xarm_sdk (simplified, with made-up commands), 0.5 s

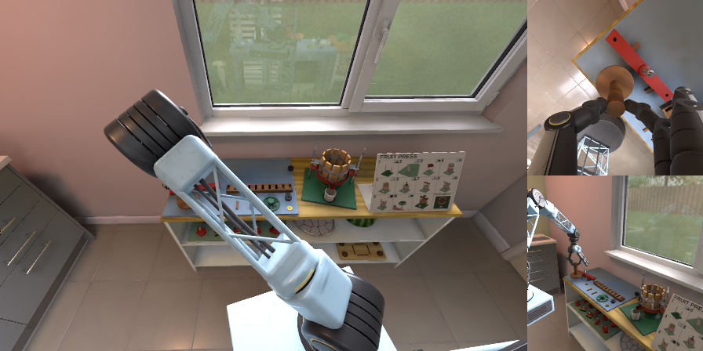R 748 359 173, 0 0 -100, 57 -82 0, 25, tips 0 -24 175, 30 105 172, 0 24 177, -30 107 171. Camera 17 182 918, 66 -20 -72, -28 -96 0
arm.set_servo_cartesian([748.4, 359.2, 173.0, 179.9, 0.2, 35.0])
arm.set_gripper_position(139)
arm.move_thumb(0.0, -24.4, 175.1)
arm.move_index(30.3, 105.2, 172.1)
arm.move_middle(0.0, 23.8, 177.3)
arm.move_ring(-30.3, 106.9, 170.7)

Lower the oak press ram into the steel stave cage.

arm.set_servo_cartesian([720.8, 250.8, 205.8, 179.9, 0.1, 35.5])
arm.set_gripper_position(57)
arm.move_thumb(0.0, -2.4, 166.5)
arm.move_index(30.3, 109.2, 169.3)
arm.move_middle(0.0, -10.2, 161.3)
arm.move_ring(-30.3, 97.7, 175.2)
